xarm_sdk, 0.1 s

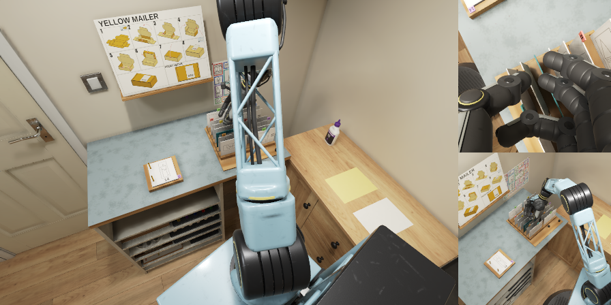R 632 -344 221, 26 40 -88, 69 -71 -11, 8, tips 0 -16 175, 30 19 178, 0 15 178, -30 -25 119. Camera 0 154 906, 51 -41 -76, -63 -78 0
arm.set_servo_cartesian([631.5, -343.5, 220.6, -172.6, -27.6, 40.8])
arm.set_gripper_position(43)
arm.move_thumb(0.0, -16.3, 175.4)
arm.move_index(30.3, 18.7, 178.2)
arm.move_middle(0.0, 14.6, 178.4)
arm.move_ring(-30.3, -25.1, 119.0)

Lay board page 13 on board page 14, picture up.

arm.set_servo_cartesian([640.1, -374.4, 210.1, -177.3, -24.9, 51.4])
arm.move_thumb(0.0, -16.1, 175.2)
arm.move_index(30.3, 18.4, 178.1)
arm.move_middle(0.0, 14.5, 178.5)
arm.move_ring(-30.3, -25.4, 119.5)
